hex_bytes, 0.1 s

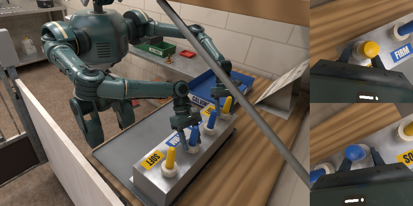R 164 545 509, 30 84 -46, -84 0 -55, 53. L 346 548 709, 10 84 -53, -98 0 -18, 53. Base. Camera 690, 3 58 81, 100 -5 0

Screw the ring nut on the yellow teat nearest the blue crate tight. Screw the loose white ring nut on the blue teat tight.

8048018047028099909157FE8008006FA805988914800800800
